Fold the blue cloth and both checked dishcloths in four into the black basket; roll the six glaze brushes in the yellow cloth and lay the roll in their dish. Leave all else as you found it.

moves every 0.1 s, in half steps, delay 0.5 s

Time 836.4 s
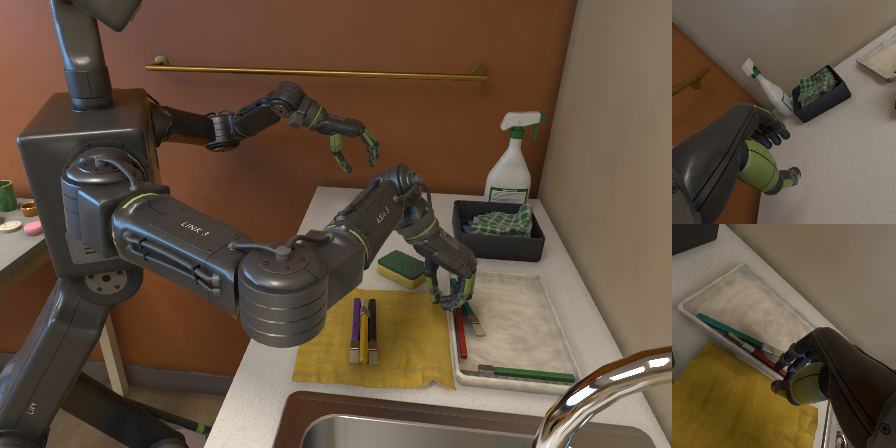C527 R543627425495600500600505492012t514529627i521571629m505542611r489543613l475549606e483579359 L510607528534594500406534500041t515481624i521425625m504425625r487424622l472423609e418602574

R503498504t500509501i499490501r500500499l500501497
R515498511501502498500
R526498519t500509501i500492501
R532500522499502497500t500506500i500495500
R532500522t500505501i500494501m500500499r500501499
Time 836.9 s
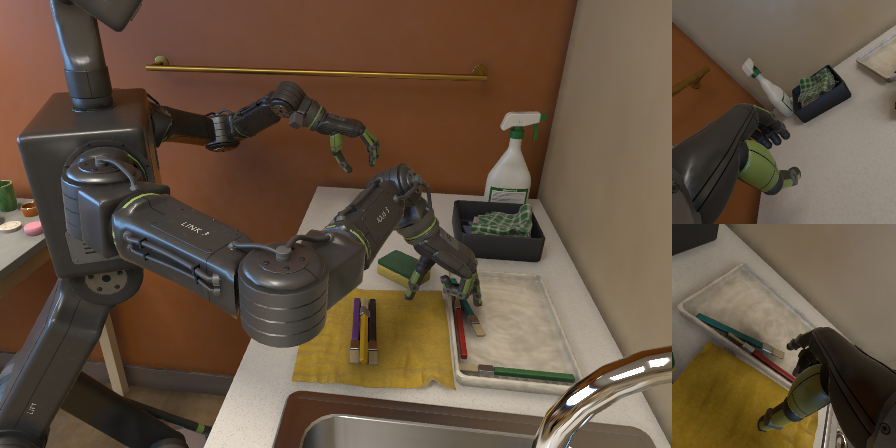C527 R543627425495600500600505492069t515489623i516605624m506542577r490540568l479538563e483579359 L510607528534594500406534500041t515481624i521425625m504425625r487424622l472423609e418602574

R531502519499502497500t500502500i500498500m500499500
R529502518502502496500t500501500
R529502518502502496500
R529502518r499500501
R529506518499502497500m500501500
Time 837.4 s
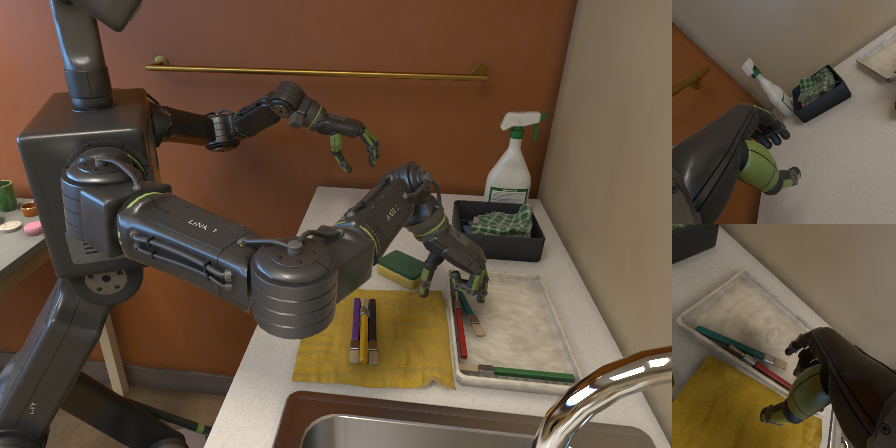C527 R548627429496600500599504491054t515499624i515594625m506544574r491540566l479539560e486579364 L510607528534594500406534500041t515481624i521425625m504425625r487424622l472423609e418602574

R530510516
R528512516499502497500
R526516515
R526520515501502498500e510504531
R523518511
